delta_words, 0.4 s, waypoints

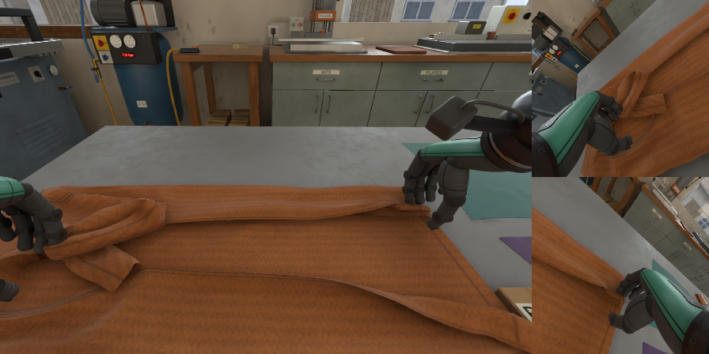R 238 239 277, 0 100 -1, 0 1 100, 40, tips 15 19 124, 21 74 125, 4 74 125, -13 75 122, -28 76 109. L -253 219 163, 0 100 0, 0 0 -100, 40, tips 15 -19 124, 21 -75 125, 4 -74 126, -13 -75 122, -27 -77 109. Base. Head 0 8. Camera 1068, 0 55 83, 100 0 0

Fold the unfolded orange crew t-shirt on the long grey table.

R up 156 near 25 tipaway 1t500499501i500500500m500500500r500500500l500500501 L right 11 up 136 away 3 tipaway 1 close 1t500500500i500500500m500500500r500500500l500500500 B500500500 E500501
